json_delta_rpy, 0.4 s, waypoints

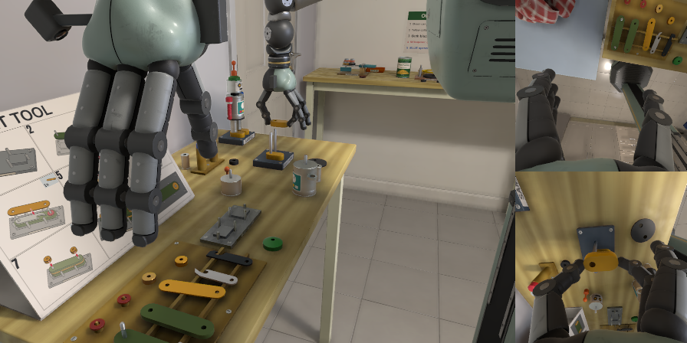R 462 -348 973, -1 0 -100, -100 10 1, 46, tips 0 -33 145, 23 78 145, 0 31 146, -23 78 145. L 357 431 1147, 0 0 -100, 0 -100 0, 126, tips 0 76 145, 23 -74 147, 0 -74 147, -23 -74 147. Base. Camera 202 685 1269, 28 -88 -39, -96 -30 -1

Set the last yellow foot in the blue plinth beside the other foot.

{"right": {"position": {"x": -0.2, "y": 0.3, "z": -7.1}, "rotation": {"roll": -0.3, "pitch": -0.6, "yaw": -0.5}, "grip": 0.25, "thumb": {"thumb_x": 0.0, "thumb_y": 10.8, "thumb_z": -1.9}, "index": {"index_x": 0.0, "index_y": 0.4, "index_z": -0.1}, "middle": {"middle_x": 0.0, "middle_y": -16.2, "middle_z": -4.1}, "ring": {"ring_x": 0.0, "ring_y": 0.4, "ring_z": -0.1}}, "left": {"position": {"x": 0.0, "y": 0.2, "z": -0.1}}, "base": {"forward": 0.0, "left": 0.1, "turn_left": 0.0}}
